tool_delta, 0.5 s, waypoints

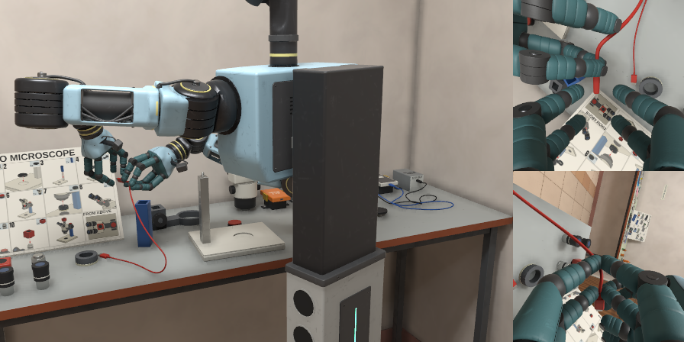R -327 376 1340, -70 40 -59, -22 -91 -34, 0, tips 19 -3 132, 19 8 132, -19 9 131, -19 -7 131. L -383 361 1367, 18 90 39, -53 42 -74, 28, tips 19 22 131, 19 -22 131, -19 -22 131, -19 22 131. Base. Camera 607, 0 25 97, 100 1 0

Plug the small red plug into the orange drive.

R533504421t500512494i500482491m500485493r500515492 L469551558479507497499t500501500i500499499m500500500r500500500 B500500500
